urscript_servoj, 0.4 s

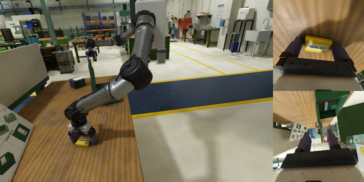R joints 53 47 -62 98 108 -71 -65, 492 -157 1064, -18 71 -68, -97 -24 1, 50. L joints 9 64 -37 82 65 -62 90, 375 548 818, 0 0 -100, -99 15 0, 94. Torso joints 471. Base. Camera 77 1099 1332, 3 -90 -43, -100 -1 -6
servoj([0.9297, 0.8140, -1.0749, 1.7134, 1.8845, -1.2329, -1.1394]) # right
rq_move(121) # right
servoj([0.1527, 1.1166, -0.6413, 1.4296, 1.1373, -1.0874, 1.5740]) # left
rq_move(0) # left
set_torso([0.471])
set_base([0.000, 0.000, 0.0000])

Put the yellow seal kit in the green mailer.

servoj([0.1540, 1.1161, -0.6410, 1.4278, 1.1374, -1.0876, 1.5725]) # left
rq_move(109) # left
set_base([0.000, 0.000, -0.0001])
